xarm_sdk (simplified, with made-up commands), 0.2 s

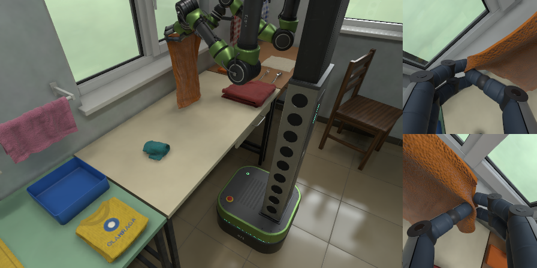R 546 -102 593, 84 -1 -54, 40 -67 63, 2, tips 0 -6 141, 12 12 146, -12 13 146. L 547 125 616, 86 -1 -52, -37 -70 -61, 0, tips 0 2 141, 12 -8 145, -12 -2 143. Base. Camera -282 1031 979, 46 -64 -62, -82 -57 -3
right.set_servo_cartesian([546.1, -101.8, 592.5, 130.8, -34.3, 63.5])
right.set_gripper_position(13)
right.move_thumb(0.0, -6.4, 140.6)
right.move_index(11.5, 12.3, 145.9)
right.move_middle(-11.5, 13.0, 146.1)
left.set_servo_cartesian([547.0, 125.2, 615.8, -130.4, -37.1, -63.3])
left.set_gripper_position(0)
left.move_thumb(0.0, 2.5, 141.0)
left.move_index(11.5, -8.3, 145.0)
left.move_middle(-11.5, -1.6, 142.7)
base.move(0.0, 0.0, 0.0)

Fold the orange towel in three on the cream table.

right.set_servo_cartesian([536.7, -102.1, 569.5, 133.3, -33.2, 62.2])
right.set_gripper_position(0)
right.move_thumb(0.0, 10.1, 131.9)
right.move_index(11.5, -5.4, 137.7)
right.move_middle(-11.5, -5.5, 137.6)
left.set_servo_cartesian([538.1, 125.7, 591.9, -132.5, -36.5, -62.0])
left.move_thumb(0.0, -13.6, 131.4)
left.move_index(11.5, 9.5, 136.0)
left.move_middle(-11.5, 9.0, 136.8)
